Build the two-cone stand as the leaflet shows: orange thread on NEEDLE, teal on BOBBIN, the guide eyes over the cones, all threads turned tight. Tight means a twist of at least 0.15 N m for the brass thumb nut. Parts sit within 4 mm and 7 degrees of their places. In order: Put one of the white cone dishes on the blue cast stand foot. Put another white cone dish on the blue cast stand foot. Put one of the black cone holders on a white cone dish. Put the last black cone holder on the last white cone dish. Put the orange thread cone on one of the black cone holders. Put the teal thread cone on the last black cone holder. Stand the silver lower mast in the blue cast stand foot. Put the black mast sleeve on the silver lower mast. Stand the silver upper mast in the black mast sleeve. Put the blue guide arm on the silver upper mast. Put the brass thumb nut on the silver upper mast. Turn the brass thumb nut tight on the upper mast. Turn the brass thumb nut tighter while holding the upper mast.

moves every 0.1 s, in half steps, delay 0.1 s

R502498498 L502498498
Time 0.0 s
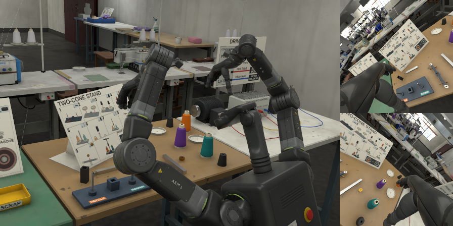C519 R558595621500600500431500572096t515488623i521606624m504606625r487607622l472604602e629602613 L480597537500600500569500428096t515512623i521394624m504394625r487393622l472396602e484608469

hold
Ri501500500r500489501l500498501
R502498500i502500500m501500500r500458494l502476507 L502498500
Ri502500500m502500500r502437467l506446496
Rm502500500r503449447l507439468
Rr502477457l505461455
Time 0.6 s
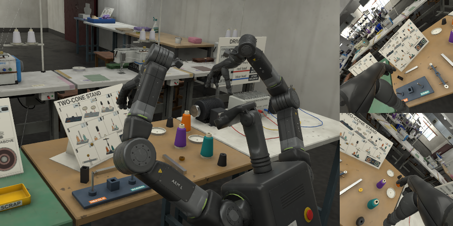C519 R558595621500600500431500572096t515488623i523605624m505606625r488562613l474577609e629602613 L480597537500600500569500428096t515512623i521394624m504394625r487393622l472396602e484608469

Rl501489465
Rr500500496l500500486
Rr500500498l501500496
R504494497r500500498l501500498 L504494497
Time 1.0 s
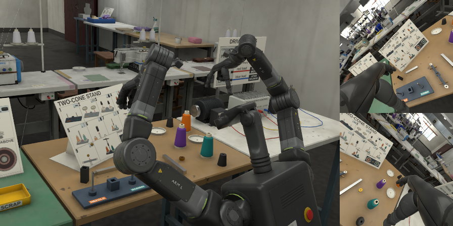C519 R558595621500600500431500572096t515488623i523606624m506606625r490539571l478538563e629602613 L480597537500600500569500428096t515512623i521394624m504394625r487393622l472396602e484608469

R505486495r500500498l501500498e498492500 L505486495e502490500
R507476495r500500498e500484498 L507476495502500502500e504480497
R507466493502500502500r500500498l500500499e501472496 L507466493e505470495
R505460493e503464493 L505460495e506466497
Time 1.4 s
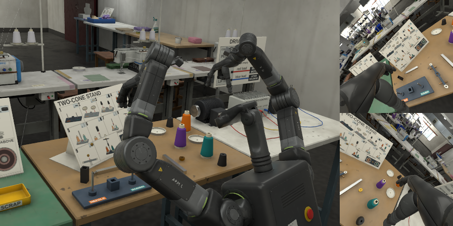C519 R558593621500600500431500572096t515488623i523606624m506606625r490539568l479538561e629600613 L481595537500600500569500428096t515512623i521394624m504394625r487393622l472396602e485606469

R503452495r500501499l500501499e505454491 L503452495e506458501
R504446497r500501499e504448487 L504446497e507452503
R504440497500500502500e502444486 L504440497e509448507
R502440498e502444484 L502440500e511448506
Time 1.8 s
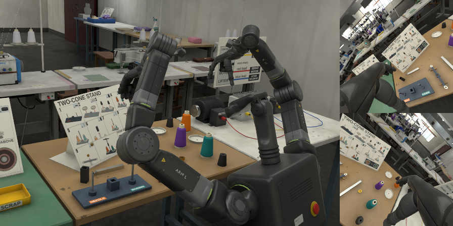C519 R559584620500600501431499572096t515488623i523606624m506606625r490540567l479539560e630592611 L482586536499600501569501428096t515512623i521394624m504394625r487393622l472396602e486598469

R502442500e504444483 L502442500500500502500e510450502
R502450500e504446485 L502450498e510452499
R502452500e504450487 L502452498e510454499
R502454498e504452487 L502454500e510456497
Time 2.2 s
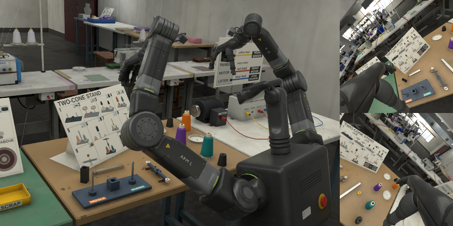C519 R559573620499600501431499572096t515488623i523606624m506606625r490540566l479539560e631581608 L482576535499600501569501428096t515512623i521394624m504394625r487393622l472396602e489588469

R502456500e504452487 L502454500e510456497
R502458500e504454489 L502458500e508458497
R502454500e504452487 L500454500e508456499
R500452498e502450488 L502452500e510454499
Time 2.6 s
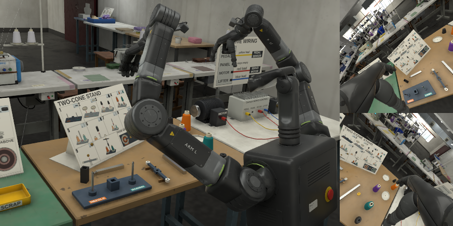C519 R559565620499600501431499572096t515488623i523606624m506606625r490540566l479539560e632572605 L482568535499600501569501428096t515512623i521394624m504394625r487393622l472396602e491580468

R502450500e502448486 L502450498e510452501
R502452500e502450486 L502452500e510454501
R502454500e502452488 L500454500e510456501
R500456500500500500500e500454488 L500456500e510456501
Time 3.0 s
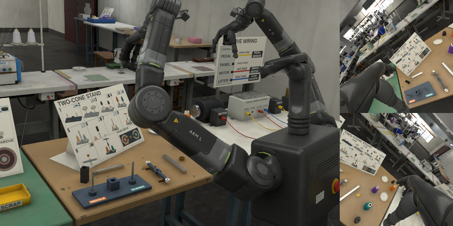C519 R559556620499600501431499572096t515488623i523606624m506606625r490540566l479539560e633563603 L482559535499600501569501428096t515512623i521394624m504394625r487393622l472396602e493571468

R500456500e500454488 L500454500e508458501
R500456500e500454488 L502454500500500500500e508458503
R502454500e501454490 L502454500e508456503
R502454500e501452490 L502456500e508456501
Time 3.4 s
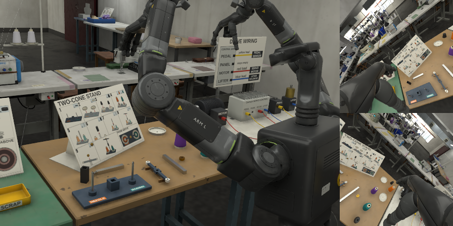C519 R559548620499600500431499572096t515488623i523606624m506606625r490540566l479539560e633554600 L481551536499600501569501428096t515512623i521394624m504394625r487393622l472396602e494563468

R502452500500500500500e498452488 L502454500e508456503
R500458500e501454490 L500456500500500500500e506458501
R500456500e499454490 L500454500e507458503
R500454500e499452490 L500454500e507456503
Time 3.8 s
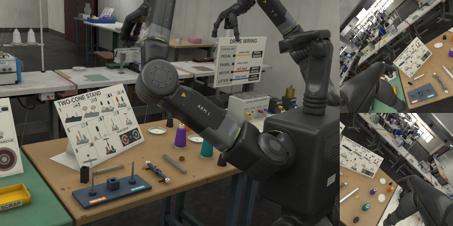C519 R559540620499600500431499572096t515488623i523606624m506606625r490540566l479539560e633545598 L481542536499600500569501428096t515512623i521394624m504394625r487393622l472396602e496554469

R502454500e499454492 L502454500e507458503
R502456500500500500500e499454492 L502456500e507458503
R502456500e499454492 L502456502e507458505
R500456500e497456492 L500456500500500500500e505460507
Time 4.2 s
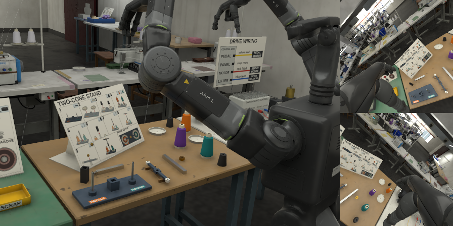C519 R559532621500600500431500572096t515488623i523606624m506606625r490540566l479539560e633536597 L481534536499600500569501428096t515512623i521394624m504394625r487393622l472396602e497546469

R500458500e497456494 L500458500e505460505
R500456500500500500500e497456494 L500456500e503460506
R502456500e499456496 L502456500500500500500e503460506
R502454500e497454496 L502452500e503458510
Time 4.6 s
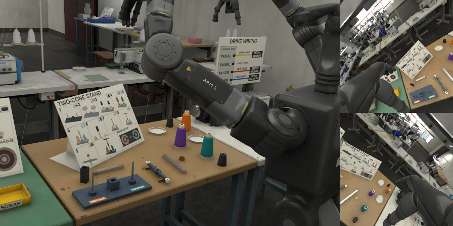C519 R558524621500600500431500572096t515488623i523606624m506606625r490540566l479539560e633528595 L481527537500600500569500428096t515512623i521394624m504394625r487393622l472396602e498539470

R502456500e497456496 L502454500e503460510
R502458500e498458498 L502458500e501464510
R502462500500500500500e502460502 L502464500e497470508
R502472500e505468505 L502472498e495476505
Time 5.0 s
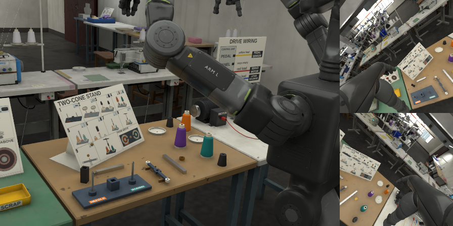C519 R558516621500600500431500572096t515488623i523606624m506606625r490540566l479539560e633520594 L480518537500600500569500428096t515512623i521394624m504394625r487393622l472396602e499532472

R502482500e503478504 L502482498e495484505
L502490498e498492502
hold
hold
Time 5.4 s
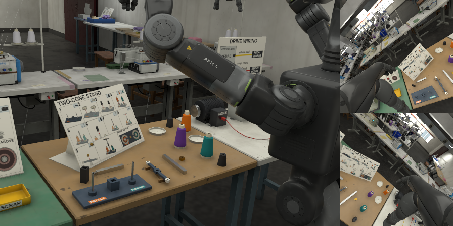C519 R558513621500600500431500572096t515488623i523606624m506606625r490540566l479539560e634515595 L480515537500600500569500428096t515512623i521394624m504394625r487393622l472396602e498528472

L504496497500500500500
hold
hold
R518490501500502500500 L500482488
R537490505500504500500 L496472472e507478479
